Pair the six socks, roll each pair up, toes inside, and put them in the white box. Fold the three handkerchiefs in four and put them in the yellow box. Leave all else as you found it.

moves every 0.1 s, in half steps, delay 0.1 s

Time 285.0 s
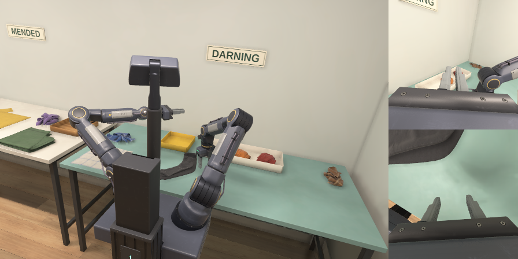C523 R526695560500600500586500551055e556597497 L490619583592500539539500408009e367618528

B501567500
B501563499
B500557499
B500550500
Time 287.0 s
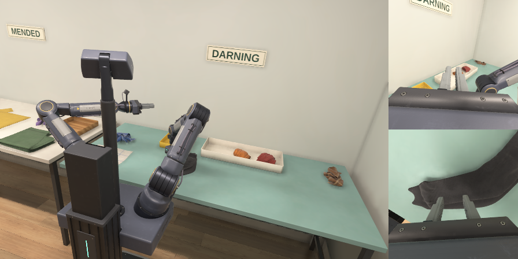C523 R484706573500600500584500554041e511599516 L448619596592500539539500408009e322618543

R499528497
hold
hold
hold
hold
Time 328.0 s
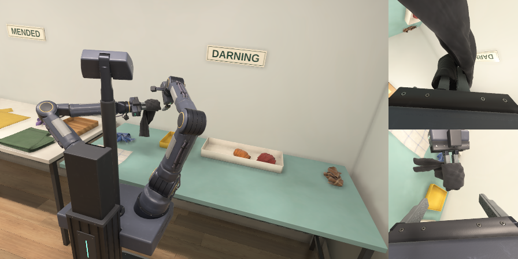C523 R462602577467557575478418552110e502587459 L448619596592500539468440573012e322619543

L508506491603502551500
L507508493595502545500
L507508493587504543500
L506506494576504538500
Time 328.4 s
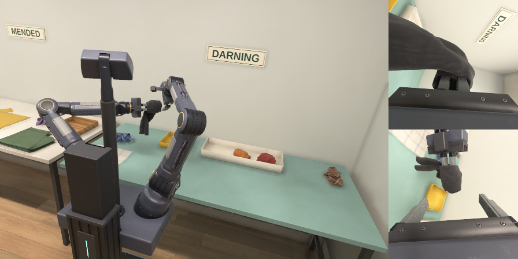C523 R462602577467557575478418552110e502586459 L449621595592504540499401511012e324616541

L504504493563504532500
L503504495550504523500
L501502496535502516500
L499500497518500509500
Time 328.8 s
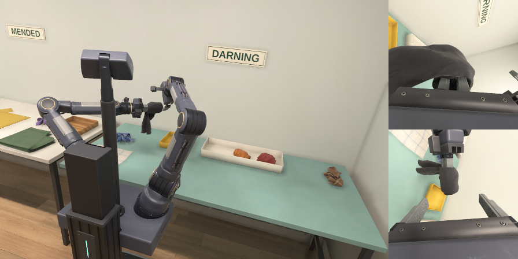C523 R462602577467557575478418552110e502587459 L450622595592506539522409464012e325614541

L501498496507500504500
hold
hold
hold
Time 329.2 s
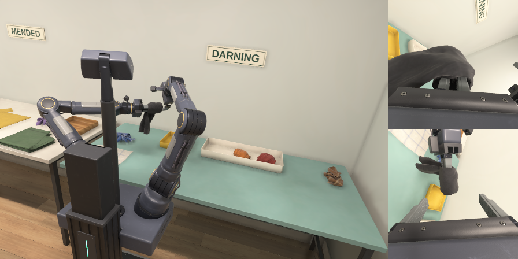C523 R462602577467557575478418552110e502587459 L451623594592507540526414456012e325613540

hold
hold
hold
hold
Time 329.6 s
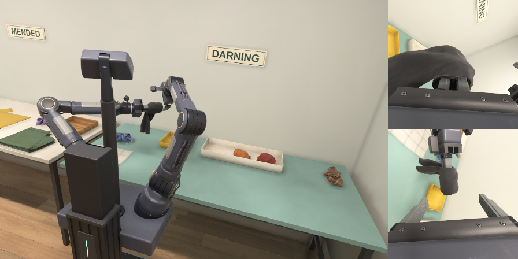C523 R462602577467557575478418552110e502587459 L451622594592507540525414456012e325613540

hold
hold
hold
hold
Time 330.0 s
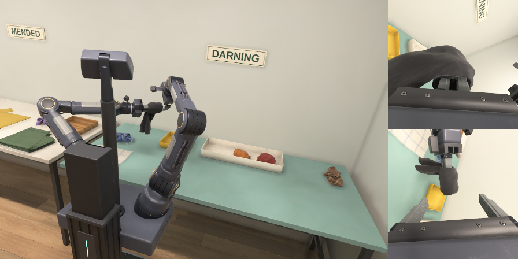C523 R462602577467557575478418552110e502587459 L451622594592507540525414457012e325613540

hold
hold
hold
hold
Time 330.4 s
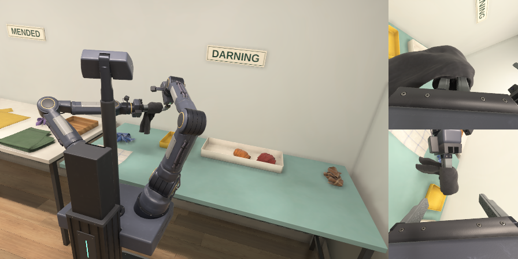C523 R462602577467557575478418552110e502587459 L451622594592507540525414457012e325613540

L501500498503500502500
L502502497514502507500
L507506493532504516500
L511512490551506528500
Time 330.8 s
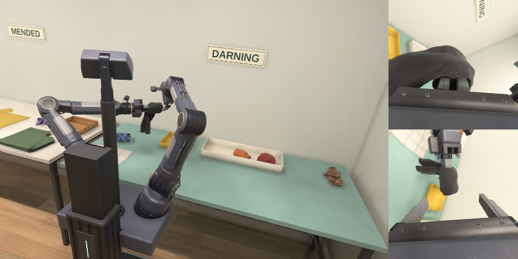C523 R462602577467557575478418552110e502587459 L451623594592507539527416453012e325613540

L515516488567508537500
L514518485575510542500
L513518487577510543500
L510516488570510539500
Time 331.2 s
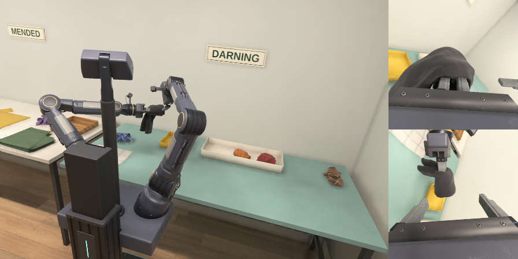C523 R462602577467557575478418552110e502587459 L453626593591512539540453421012e328609539

L509512489555510529500
L504508493537506520500
L502502497518502509500
L501500496
